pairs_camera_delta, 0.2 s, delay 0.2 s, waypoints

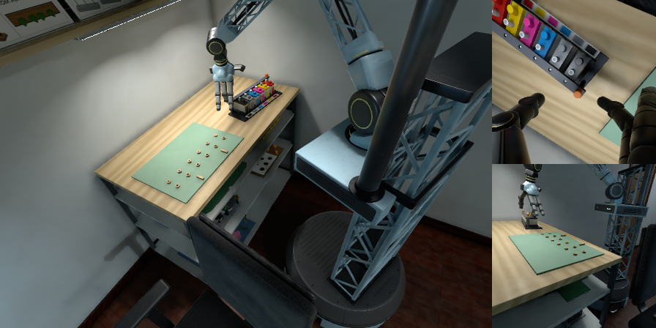R -86 -367 1292, 13 51 85, -12 86 -49, 97, tips 0 -66 176, 30 120 161, 0 54 178, -30 124 158. Base. Camera 1606, -9 -71 -70

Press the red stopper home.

position x=-1 y=-1 z=+0 rotation rx=-3.5 ry=-3.3 rz=-2.6 grip=-18 thumb thumb_x=+0 thumb_y=+9 thumb_z=+0 index index_x=+0 index_y=+4 index_z=-4 middle middle_x=+0 middle_y=-12 middle_z=+0 ring ring_x=+0 ring_y=+1 ring_z=-1 | base forward=+0 left=+0 turn_left=+0.0
